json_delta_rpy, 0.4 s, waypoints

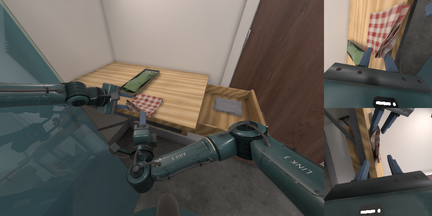R 471 86 838, 99 11 0, 0 0 100, 52. L 572 170 857, 64 -51 -57, -56 21 -81, 36. Base. Head 2 38. Camera 116 3 1181, 79 3 -61, 4 -100 0

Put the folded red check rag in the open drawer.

{"right": {"position": {"x": 0.0, "y": 0.0, "z": 0.2}}, "left": {"position": {"x": 0.0, "y": -1.0, "z": 0.0}, "rotation": {"roll": -0.1, "pitch": -0.1, "yaw": 0.0}}, "base": {"forward": 0.3, "left": -0.3, "turn_left": 0.0}, "head": {"pan": 0.1, "tilt": 0.0}}
